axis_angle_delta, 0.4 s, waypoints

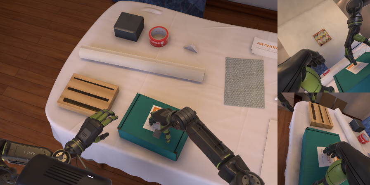R 495 -46 118, -14 1 -99, 55 83 -6, 86, tips 15 -3 124, 21 97 126, 3 98 126, -13 97 122, -27 98 106. L 426 127 180, 71 -28 -64, -60 22 -77, 70, tips 14 -4 124, 21 -89 126, 4 -90 125, -12 -89 121, -27 -91 109. Base. Camera -57 -259 1353, 47 24 -85, 36 -93 -7

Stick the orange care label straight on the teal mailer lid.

right position: -0.9 0.1 -2.1; rotation: 0.26 0.96 0.10 0.3; thumb: 0.0 0.0 0.0; index: 0.0 0.0 0.0; middle: 0.0 -0.1 0.0; ring: 0.0 0.0 0.0; little: 0.0 0.0 0.0
left position: -0.6 2.6 1.0; rotation: 0.09 -0.05 -0.99 4.2; gripper: 7.1; thumb: 0.0 0.1 0.0; index: 0.0 0.0 0.0; middle: 0.0 0.0 0.0; ring: 0.0 0.1 0.1; little: 0.0 0.0 0.0
base: 0.0 0.0 0.0
